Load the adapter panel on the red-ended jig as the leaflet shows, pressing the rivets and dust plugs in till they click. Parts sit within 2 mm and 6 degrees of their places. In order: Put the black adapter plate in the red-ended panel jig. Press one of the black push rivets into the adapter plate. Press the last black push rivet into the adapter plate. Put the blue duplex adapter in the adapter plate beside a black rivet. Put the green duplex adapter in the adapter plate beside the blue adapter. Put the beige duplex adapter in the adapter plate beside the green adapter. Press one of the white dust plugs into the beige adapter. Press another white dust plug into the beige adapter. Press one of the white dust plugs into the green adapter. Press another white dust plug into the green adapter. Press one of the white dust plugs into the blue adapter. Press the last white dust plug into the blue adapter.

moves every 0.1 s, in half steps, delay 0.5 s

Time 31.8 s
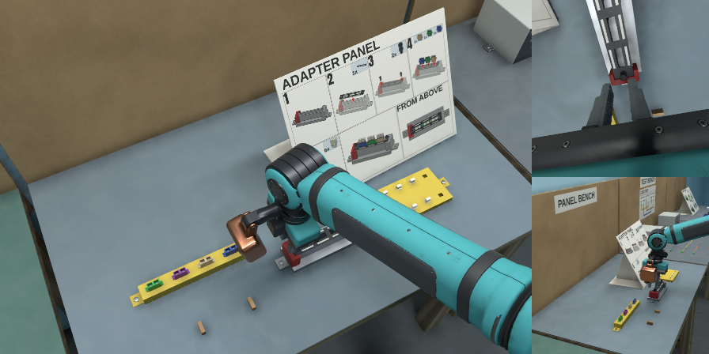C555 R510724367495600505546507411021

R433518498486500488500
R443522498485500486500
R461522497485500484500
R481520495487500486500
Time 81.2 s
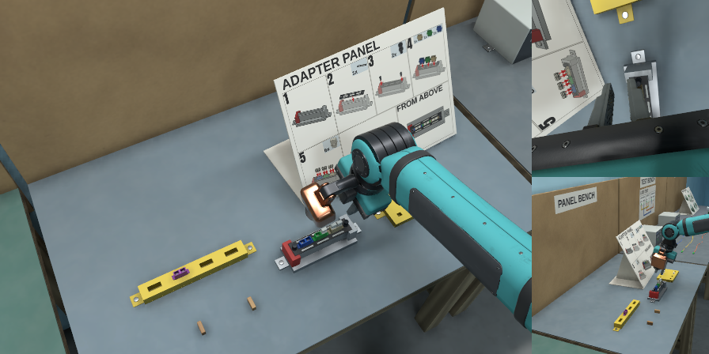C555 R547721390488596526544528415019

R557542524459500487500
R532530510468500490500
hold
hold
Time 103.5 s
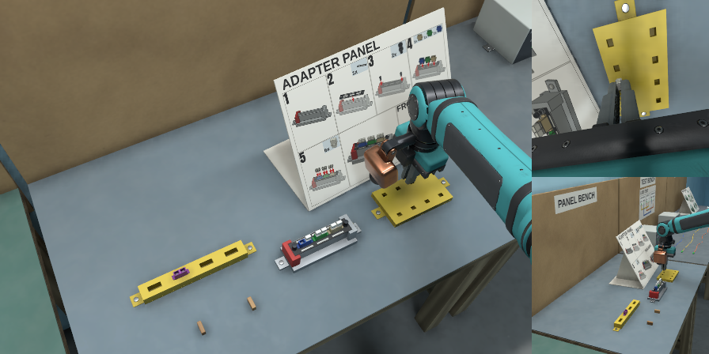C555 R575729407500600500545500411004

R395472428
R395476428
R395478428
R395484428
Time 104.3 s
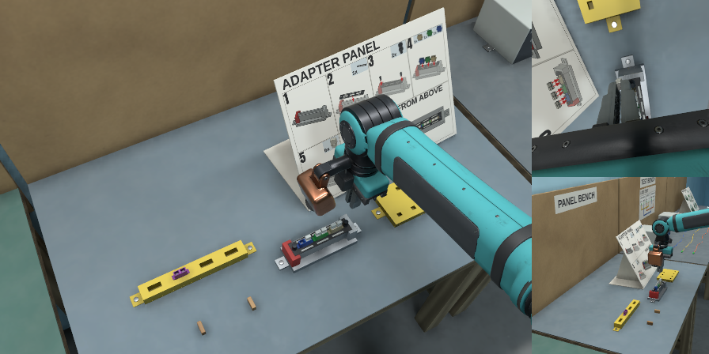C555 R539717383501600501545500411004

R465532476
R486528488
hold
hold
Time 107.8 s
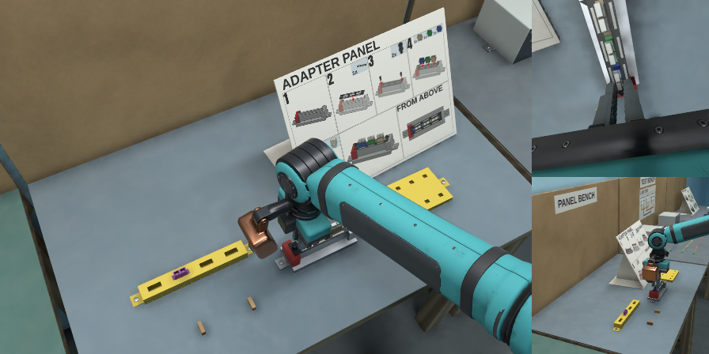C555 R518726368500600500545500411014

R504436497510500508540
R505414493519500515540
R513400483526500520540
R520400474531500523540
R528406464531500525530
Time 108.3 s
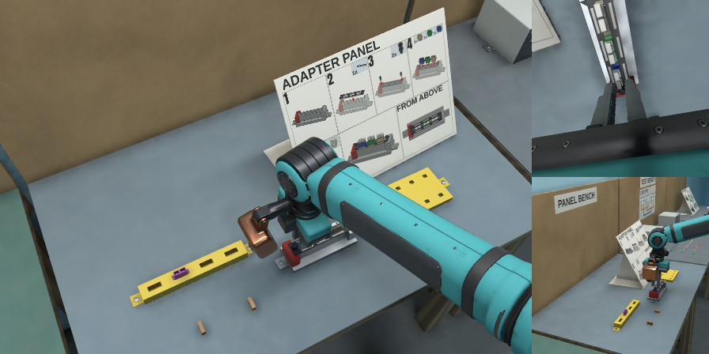C555 R518723368500600500545500411019

R531418460531500525500
R532436462526500522500
R527456469521500516500
R517476481514500510500
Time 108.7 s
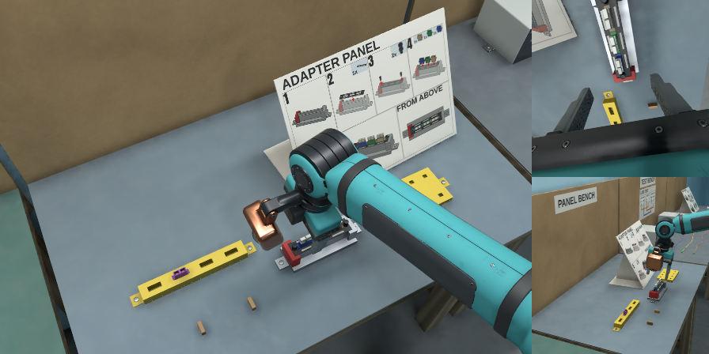C555 R520706366488598515544519412108

hold
R501496496
hold
hold
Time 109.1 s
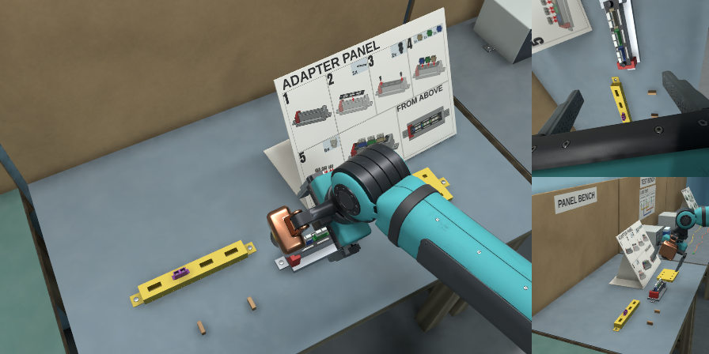C555 R525696360477593528541536416109

hold
hold
hold
hold
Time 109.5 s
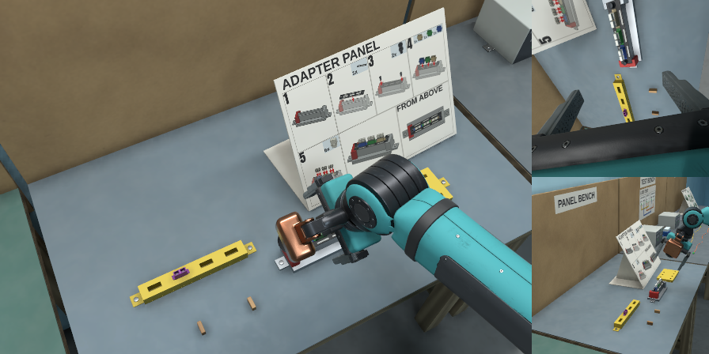C555 R526695359475592531540539417109

hold
hold
hold
hold
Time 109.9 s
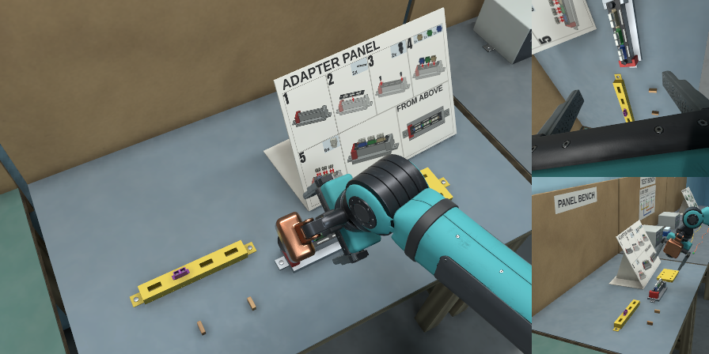C555 R526695359475592531540539417109

hold
hold
hold
hold
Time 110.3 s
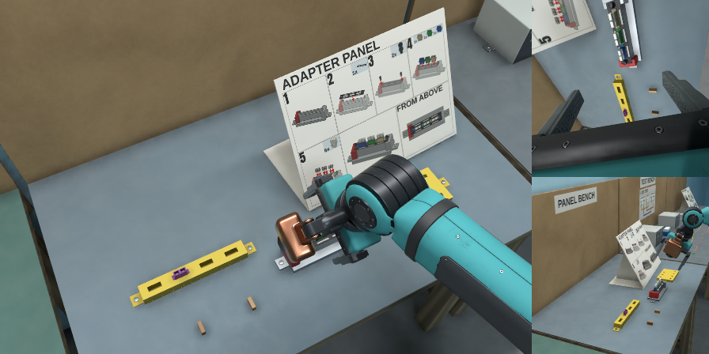C555 R526695359475592531540539417109

done
